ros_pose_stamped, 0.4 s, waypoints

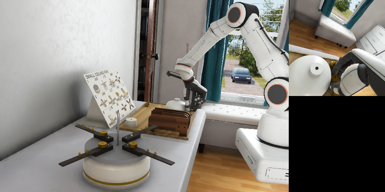R 333 -561 28, 0 1 -100, -64 -77 -1, 27, tips 21 41 177, 34 90 178, 9 89 178, -14 57 94, -30 55 85. Base. Camera 479 927 432, 9 -97 -23, -99 -10 5
pose: {position: {x: 0.3325, y: -0.5609, z: 0.0284}, orientation: {x: -0.940, y: 0.341, z: 0.003, w: 0.005}}
gripper: {position: 0.0274}
thumb: {thumb_x: 0.0206, thumb_y: 0.0407, thumb_z: 0.1771}
index: {index_x: 0.0344, index_y: 0.0902, index_z: 0.1783}
middle: {middle_x: 0.0088, middle_y: 0.0887, middle_z: 0.1779}
ring: {ring_x: -0.0141, ring_y: 0.0567, ring_z: 0.0938}
little: {little_x: -0.0301, little_y: 0.0552, little_z: 0.0848}
base: {forward: 0.0000, left: 0.0000, turn_left: 0.000}

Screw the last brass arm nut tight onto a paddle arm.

pose: {position: {x: 0.3316, y: -0.5601, z: 0.0247}, orientation: {x: -0.940, y: 0.341, z: 0.005, w: 0.004}}
gripper: {position: 0.0048}
thumb: {thumb_x: 0.0215, thumb_y: 0.0499, thumb_z: 0.1764}
index: {index_x: 0.0336, index_y: 0.0829, index_z: 0.1782}
middle: {middle_x: 0.0088, middle_y: 0.0837, middle_z: 0.1779}
ring: {ring_x: -0.0140, ring_y: 0.0566, ring_z: 0.0932}
little: {little_x: -0.0305, little_y: 0.0554, little_z: 0.0847}
base: {forward: 0.0000, left: 0.0001, turn_left: 0.000}
